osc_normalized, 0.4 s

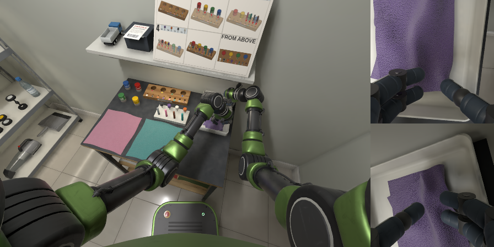R 732 -245 60, 43 10 -90, -40 -87 -29, 17, tips 0 -17 146, 12 17 147, -12 17 147. L 575 -197 63, 23 -6 -97, -28 -96 -1, 17, tips 0 18 146, 12 -17 146, -12 -17 147. Base. Head 0 57. Camera 104 -2 787, 54 0 -84, 0 -100 0

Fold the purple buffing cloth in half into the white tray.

[-0.005, 0.005, 0.008, 0.011, -0.004, 0.006, 0.73, 0.000, 0.000, 0.000, 0.000, 0.000, 0.000, 0.000, 0.000, 0.000, -0.003, 0.002, 0.004, 0.000, 0.000, 0.000, 0.73, 0.000, 0.000, 0.000, 0.000, 0.000, 0.000, 0.000, 0.000, 0.000, 0.000, 0.000, 0.000, 0.000, 0.000]
